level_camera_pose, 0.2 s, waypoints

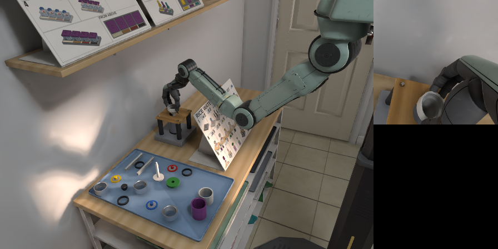R -114 691 1286, 0 100 0, -60 0 80, 51, tips 20 20 149, 31 90 150, 8 91 150, -13 52 68. Base. Camera 877, -3 53 85, 100 6 0
R472673572500600500440500580051t500500500i500500500m500500500r500500500 B500500500

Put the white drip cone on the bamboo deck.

R472677572500600500439500579036t501512498i499494499m500494499
